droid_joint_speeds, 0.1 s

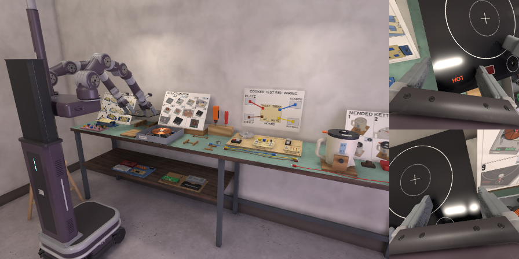R joints -5 50 46 45 116 -1 70, 673 -142 149, 61 3 -79, -1 -100 -5, 94. L joints -8 67 8 69 -115 -18 -71, 643 46 142, 40 -34 -85, -36 -91 19, 94. Torso joints 794. Base. Camera -838 -1312 575, 86 43 -29, 44 -90 -1

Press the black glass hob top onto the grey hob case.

[-0.03, -0.95, 1.62, -0.67, -0.02, -0.02, 0.04, 0.00, -0.05, -0.81, 1.05, 0.19, 1.32, 0.10, -1.34, 0.00, 0.001, 0.000, 0.000, 0.00]
